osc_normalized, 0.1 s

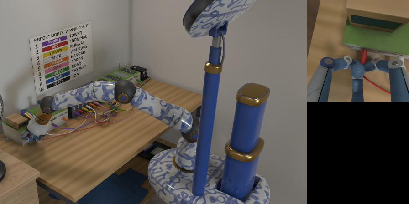R 691 353 23, 49 10 -87, -27 -93 -26, 10, tips 0 -2 129, 6 15 129, 18 -11 95. Base. Camera -516 1185 960, 49 -74 -46, -82 -57 4

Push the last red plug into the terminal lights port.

[-0.015, 0.001, -0.002, 0.000, 0.000, 0.000, 0.91, 0.000, 0.000, 0.000, 0.000, 0.000, 0.000, 0.000, 0.000, 0.000, 0.000, 0.000, 0.000]
